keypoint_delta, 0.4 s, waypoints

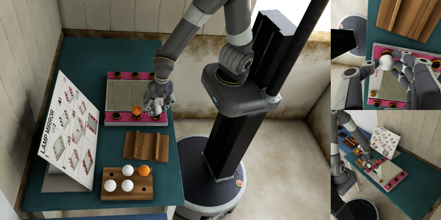R 73 987 924, 0 100 0, -98 0 -22, 40, tips 0 -29 176, 30 25 178, 0 34 178, -30 27 178. Base. Camera 1923, 8 73 68, 99 -11 0

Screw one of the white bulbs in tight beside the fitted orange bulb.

R499501499484501449516501548t500502500i500502500m500498500r500501500 B500500500
